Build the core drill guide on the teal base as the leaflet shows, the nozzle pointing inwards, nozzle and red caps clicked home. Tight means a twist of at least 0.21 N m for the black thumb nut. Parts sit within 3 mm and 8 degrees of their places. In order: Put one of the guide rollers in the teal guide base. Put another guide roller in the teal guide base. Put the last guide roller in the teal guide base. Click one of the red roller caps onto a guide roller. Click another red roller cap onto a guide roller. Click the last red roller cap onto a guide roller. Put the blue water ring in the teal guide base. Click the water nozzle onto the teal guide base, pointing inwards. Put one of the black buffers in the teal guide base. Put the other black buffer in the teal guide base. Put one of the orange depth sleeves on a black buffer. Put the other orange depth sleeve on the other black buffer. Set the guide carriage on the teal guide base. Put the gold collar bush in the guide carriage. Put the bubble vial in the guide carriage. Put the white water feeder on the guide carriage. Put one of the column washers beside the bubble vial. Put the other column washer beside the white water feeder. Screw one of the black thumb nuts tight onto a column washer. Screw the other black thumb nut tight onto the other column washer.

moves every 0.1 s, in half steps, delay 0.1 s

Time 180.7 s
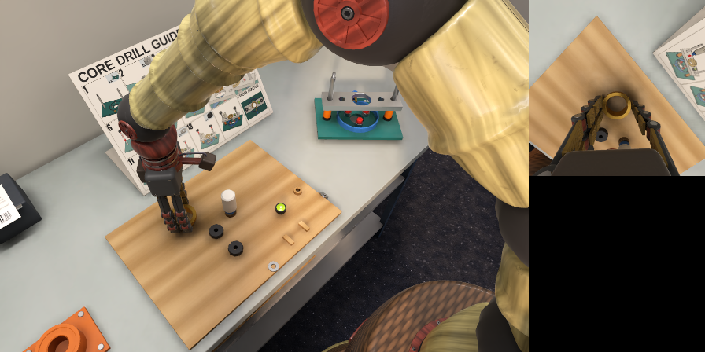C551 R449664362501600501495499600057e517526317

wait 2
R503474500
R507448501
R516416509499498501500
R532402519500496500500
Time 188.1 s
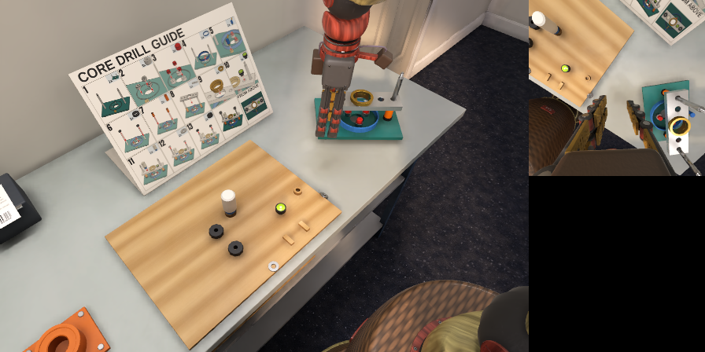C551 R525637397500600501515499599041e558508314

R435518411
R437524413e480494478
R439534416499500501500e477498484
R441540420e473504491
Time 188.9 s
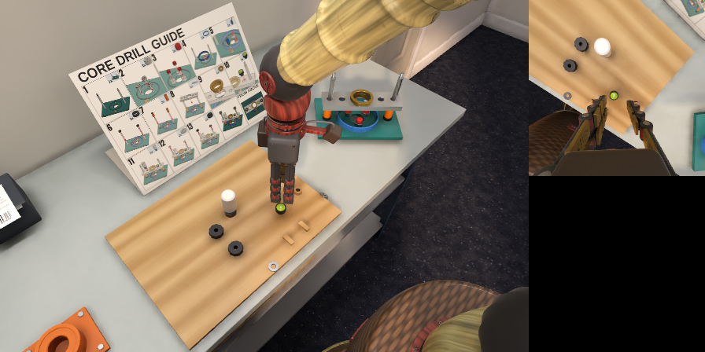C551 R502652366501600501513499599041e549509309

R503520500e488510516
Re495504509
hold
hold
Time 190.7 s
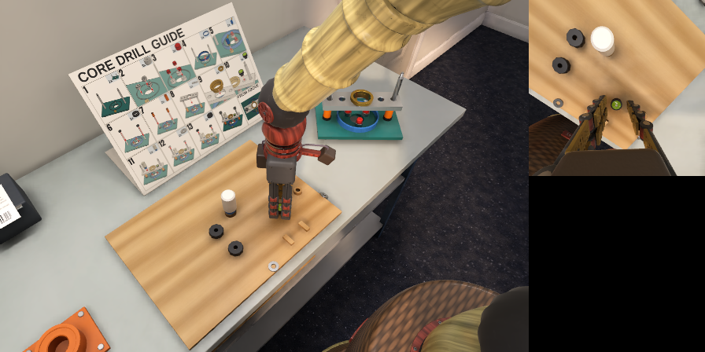C551 R503664366500600500512500599041e545513315

hold
hold
R503496500500500500472
hold
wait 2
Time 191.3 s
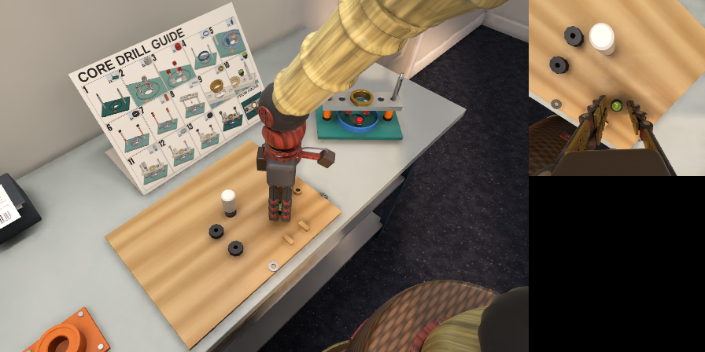C551 R503664366500600500512500599041e545513315

hold
hold
hold
hold
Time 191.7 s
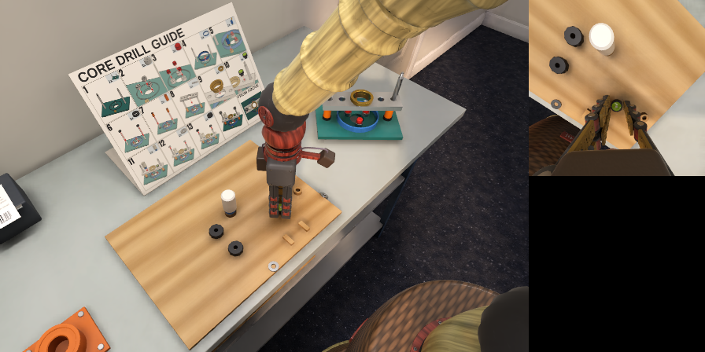C551 R503664366500600500512500599023e545513315

hold
hold
hold
hold
R503474500
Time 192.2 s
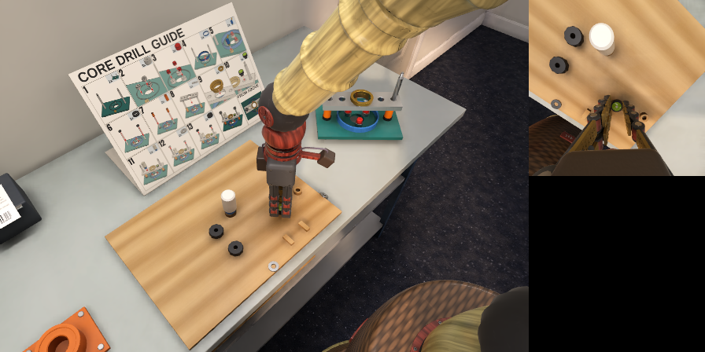C551 R503664366500600500512500599022e545513315

R504450501
R512420517500498500500
R524408533500496500500
R534406557
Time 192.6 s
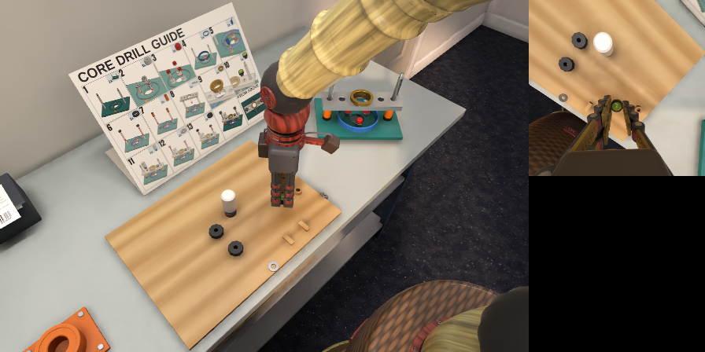C551 R505651370500600501511499599022e551508309

R543418571499498499500
R551430583499498499500
R554440589
R557448592501498499500
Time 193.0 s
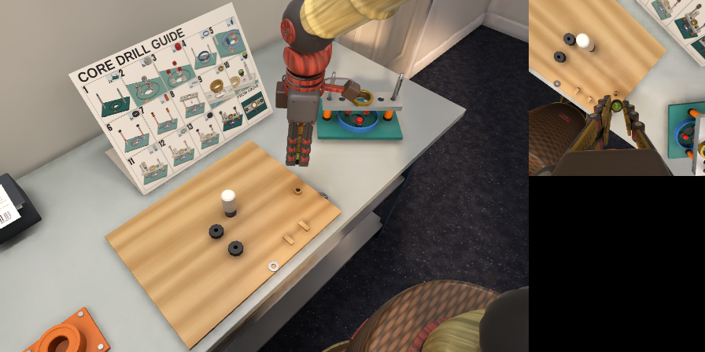C551 R515635388499600500509500600022e556506310

R557452595501498499500
R560458597501498499500
R560464597501496499500
R561472599501496499500
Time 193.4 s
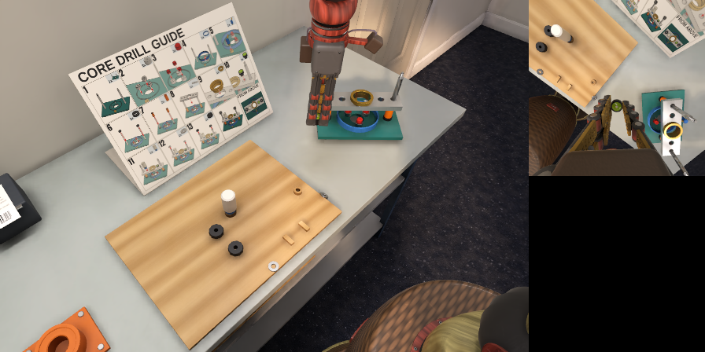C551 R527627408500600500507500600022e559508319

R560476600501496499500
R560484600501494499500
R560492600501494499500
R558506596501496499500
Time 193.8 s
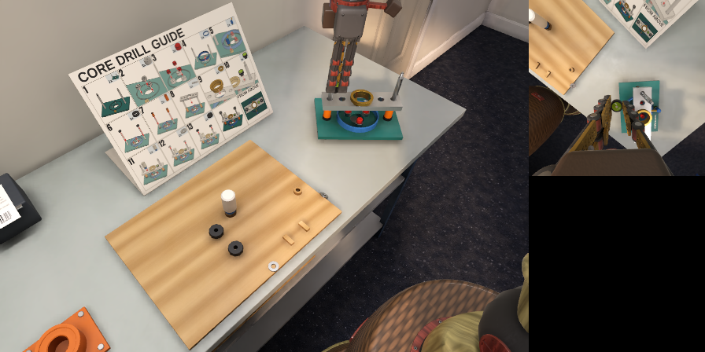C551 R538625427500600499503501600022e561513333

R552520588
R534538560
R518554531
R506558508
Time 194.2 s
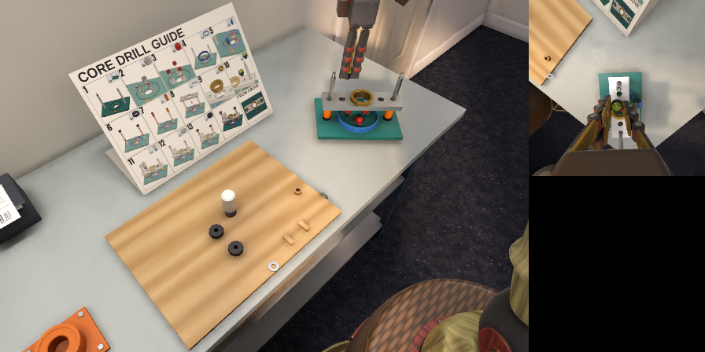C551 R546634441500600499503501600022e562521345

R501554499
R500548497
R500540497
R500522497
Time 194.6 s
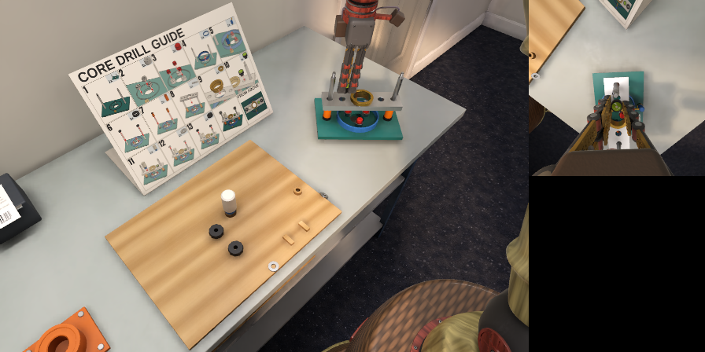C551 R546643441500600500503500600022e562524349

hold
hold
hold
hold
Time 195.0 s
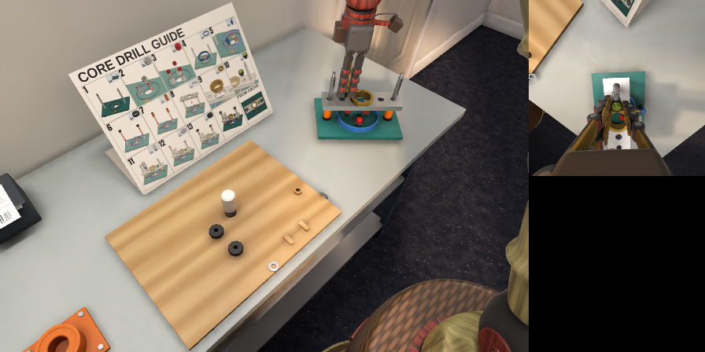C551 R546644441500600500503500600022e562524349

hold
R498496496
hold
hold
hold
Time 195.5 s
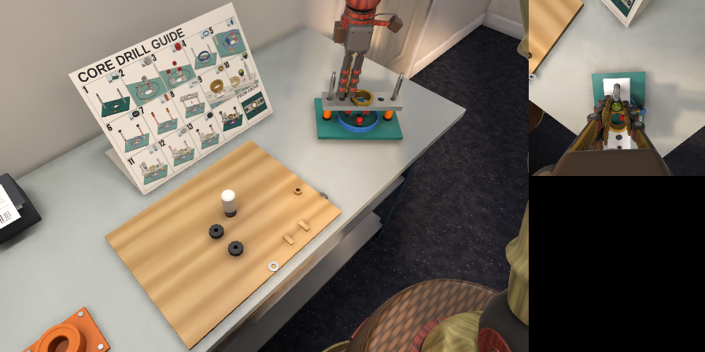C551 R545644441500600500503500600022e561524349

R499502499501500501500
R497508500500500503500
R499512499500500503500
R499512499
R500510497
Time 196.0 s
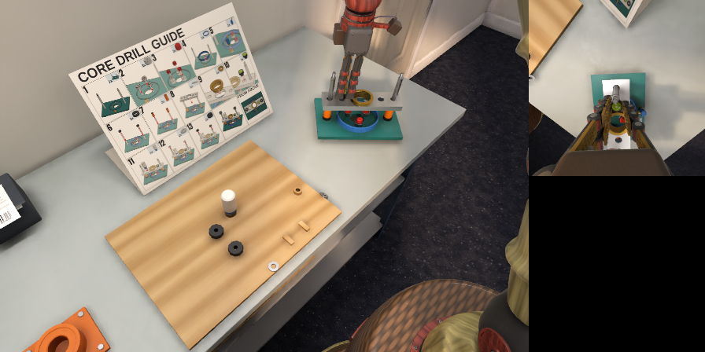C551 R545646441499600500503500600022e562525350

R500508497500500500511
hold
hold
R500496497
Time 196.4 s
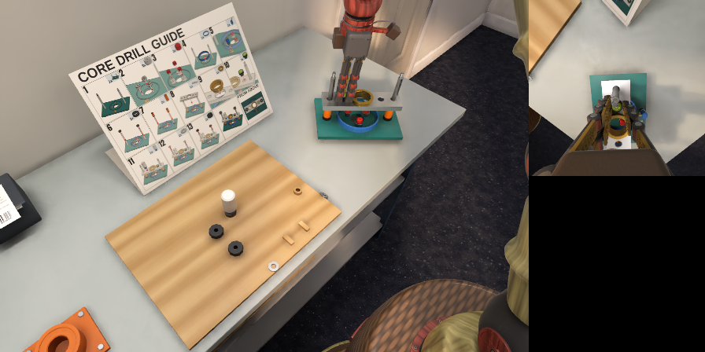C551 R545649441499600500503500600022e561526350

hold
hold
hold
hold
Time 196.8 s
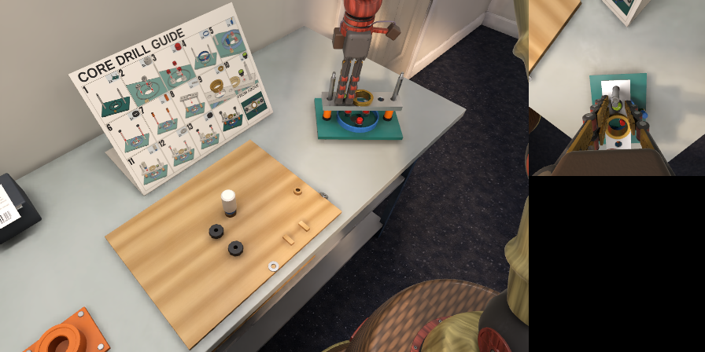C551 R545648441499600500503500600034e561526350

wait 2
R500474497
R501448496
R501414496
R500398494500500500513
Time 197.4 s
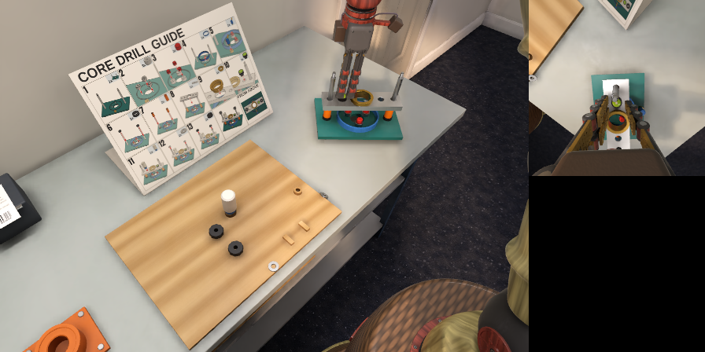C551 R545640441499600500503500600034e562523347

R490390488
R477402472
R455426449500504500500
R434456427500506500500
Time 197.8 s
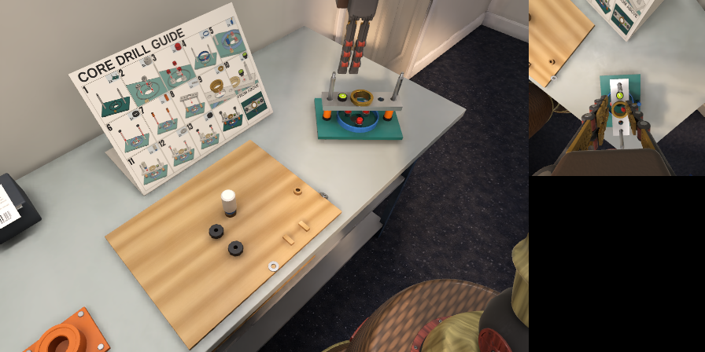C551 R541620436499600501504500600041e562515337

R421480415499508499500
R420490413499508499500
R421500415499506499500
R421502415499506501500
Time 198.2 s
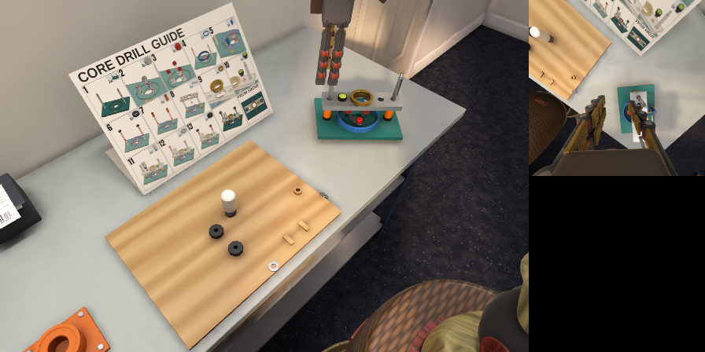C551 R524618419500600501509499600047e557510325

R420506413499506501500
R421510415
R421514415499504501500
R421516415
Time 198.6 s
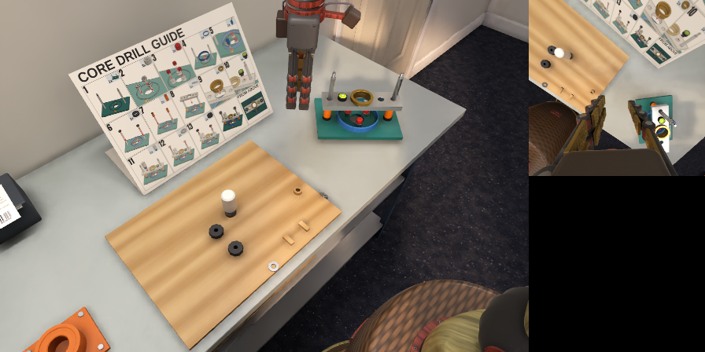C551 R508621402500600501513499599047e554507316

R422520416499502501500
R424522417499502501500
R423526419499502501500
R424530420499502501500
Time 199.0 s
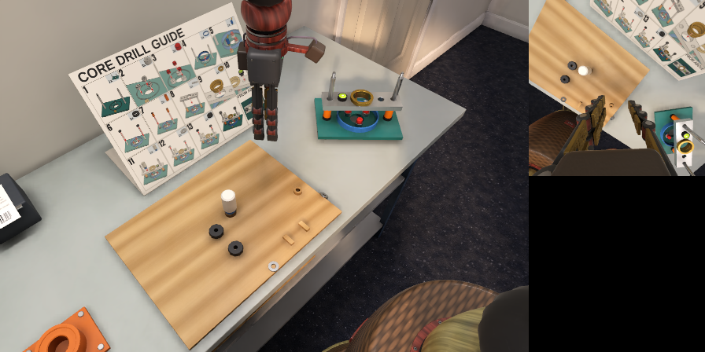C551 R492625384500600501514499599046e550507310

R425538422499502501500
R430544426499502501500
R443554438499498501500
R459560453499494501500
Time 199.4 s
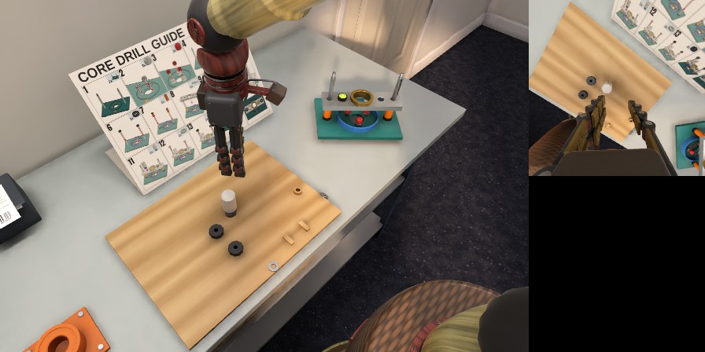C551 R477635369501600501515499599047e543509308

R479554475499494501500
R493540493
R501522501
hold
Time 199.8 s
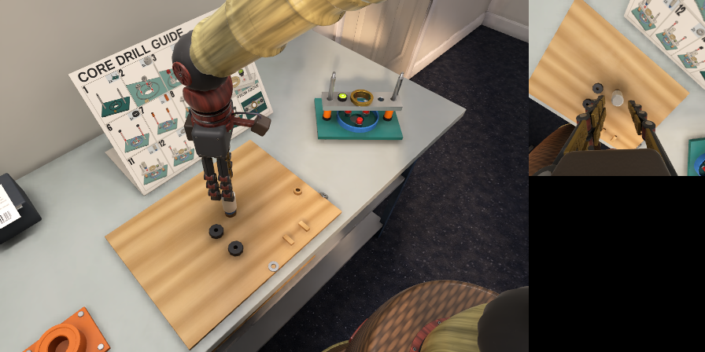C551 R474644366501600501513499599047e538511310

hold
hold
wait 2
R504498501
R506498503
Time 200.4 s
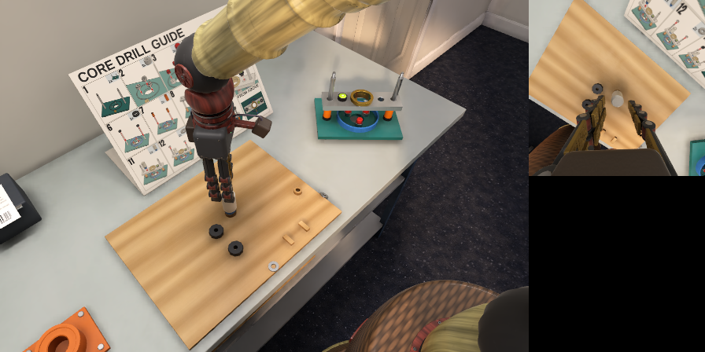C551 R474644366500600501512499599047e538511310

hold
hold
hold
R501510499
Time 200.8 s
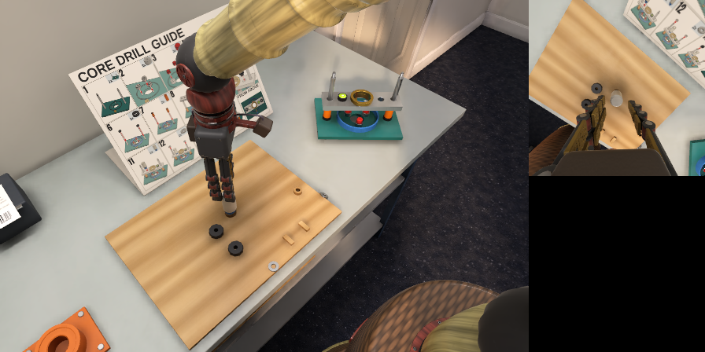C551 R474644366500600501513499599047e538511310

R503522500
R504530498499500501500
R504528498
R504528498
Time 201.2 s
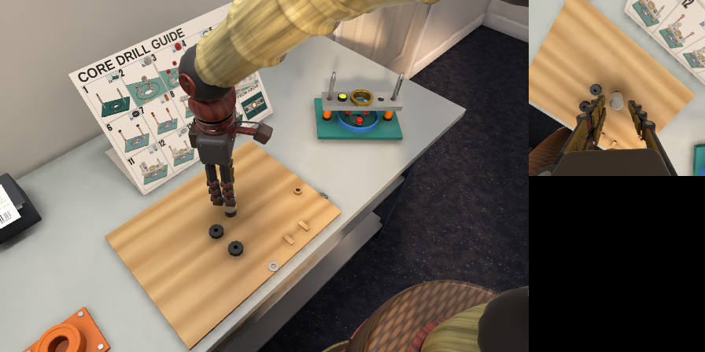C551 R475651366500600500512500599047e536513312

R503526500
R501524501
R503518500
R503510500
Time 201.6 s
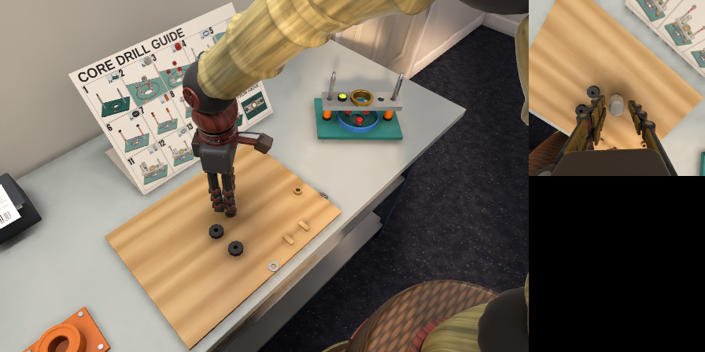C551 R475656366500600500513500599047e534515314

hold
hold
R501496499500500500473
hold
R503498500
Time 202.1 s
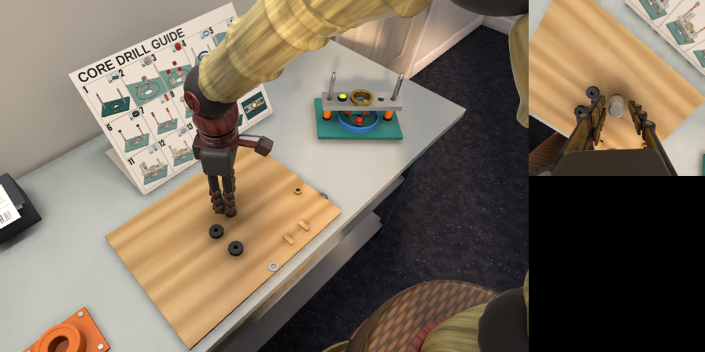C551 R474656366500600500513500599046e534516315

hold
Re493496507
hold
hold
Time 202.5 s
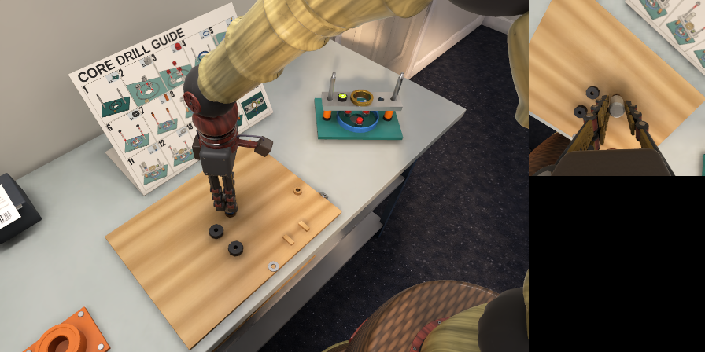C551 R475656366500600500513500599029e533515315

hold
hold
hold
hold
R504474501
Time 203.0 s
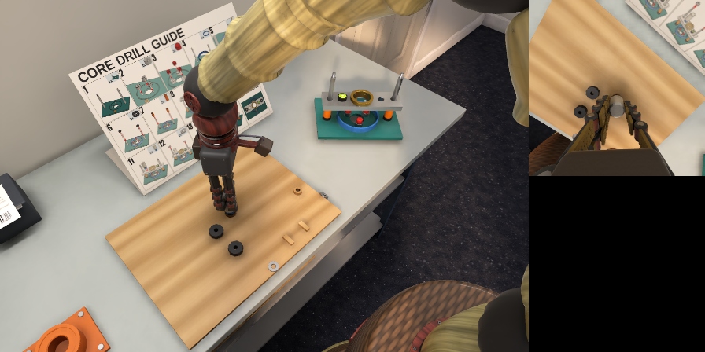C551 R475656366500600500513500599028e533515315

R510452504
R532434522
R558434538500502500500
R574438556500504500500
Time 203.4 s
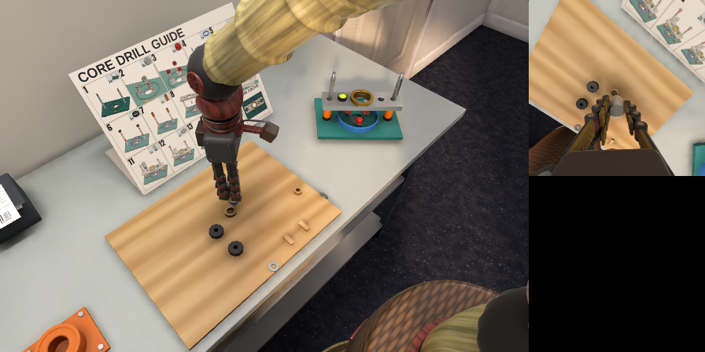C551 R480645370499600500513500599028e541511312

R584448563
R588458567
R588462567501502499500
R590466568501504499500
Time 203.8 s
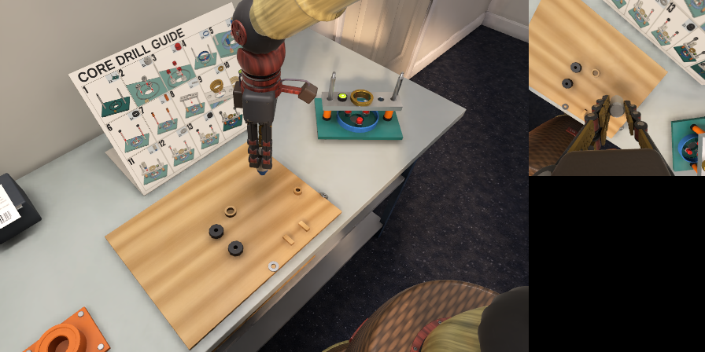C551 R499636386499600500515500599028e550508312

R593468568
R593472568500504497500
R593474568
R591476569
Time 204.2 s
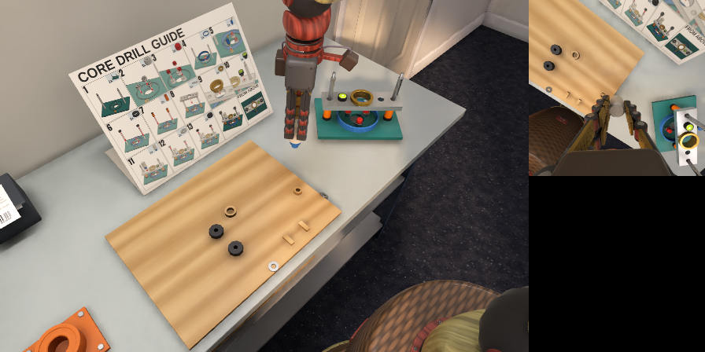C551 R516631398499600499517501599028e556508316

R594478569501502499500
R594482569
R593482568
R591484569
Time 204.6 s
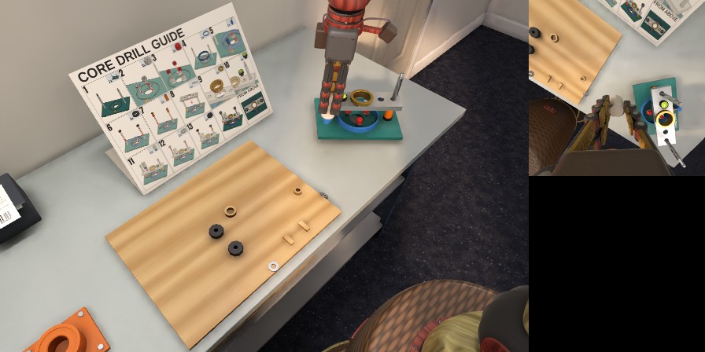C551 R537627414499600499518501598028e561509322

R591486569
R593492568
R593496568501498499500
R593502568
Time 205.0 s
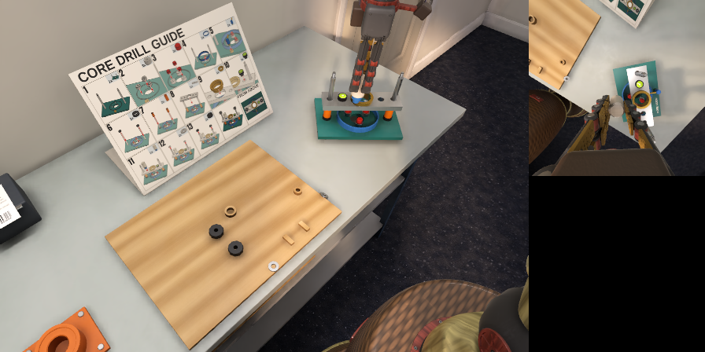C551 R553626427499600499517501598028e567513332

R590508565
R577524556503502497500
R558538544503506497500
R533542523
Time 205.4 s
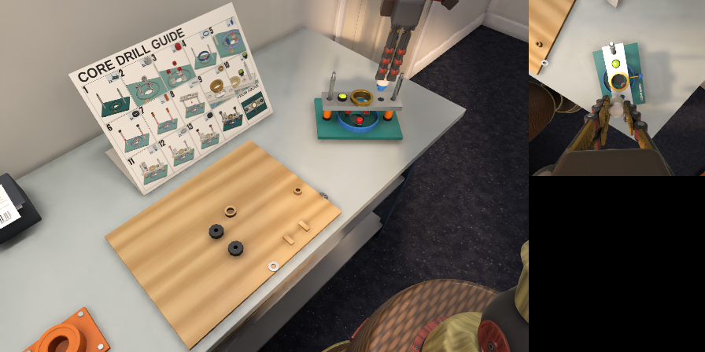C551 R569631440499600499519501598028e572519342

R510536507
R500520497
hold
hold
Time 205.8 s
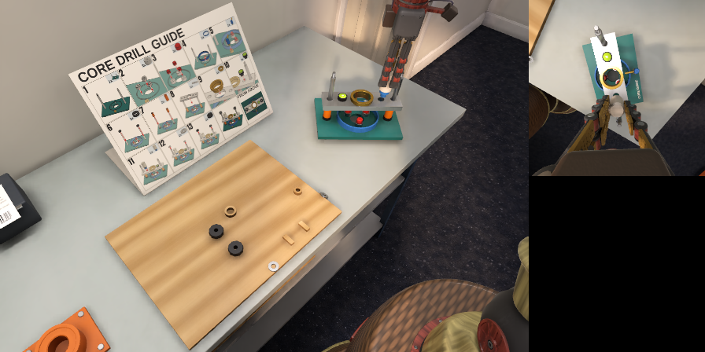C551 R571636441500600500520500598028e572521345

hold
hold
hold
R498496496
R497496494
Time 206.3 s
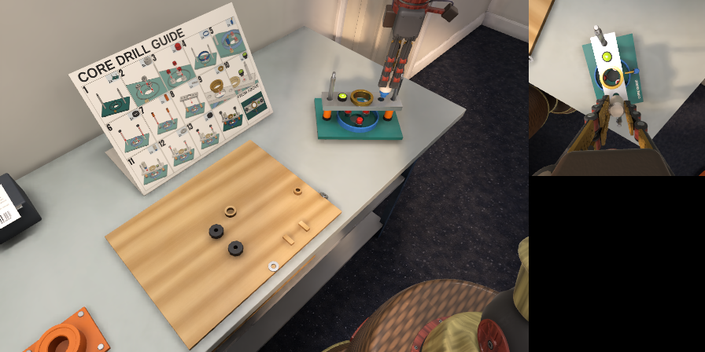C551 R571636441500600500520500598028e572521345

R497496494
hold
hold
hold
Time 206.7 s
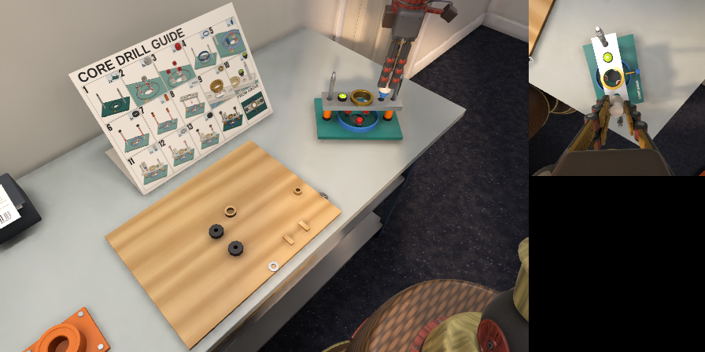C551 R570636440500600500520500598028e572520345

R499502499
R497510497
R497516497
R499516499
R500512497
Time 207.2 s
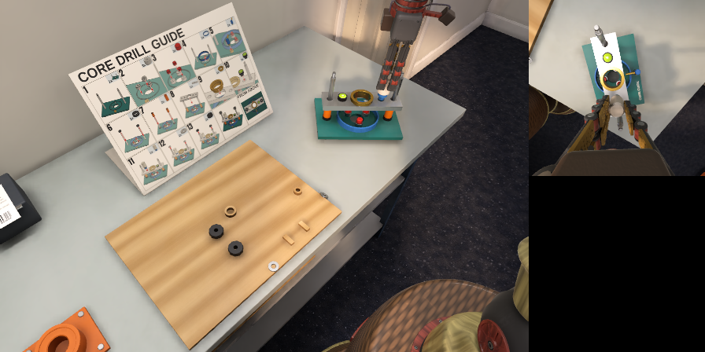C551 R570639441500600500520500598028e572522346

R500510497500500500511
hold
hold
hold
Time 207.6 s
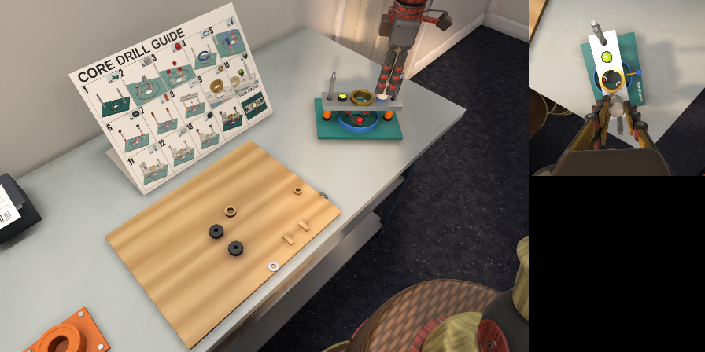C551 R570642441500600500520500598029e572522347

hold
hold
hold
hold
R500476497
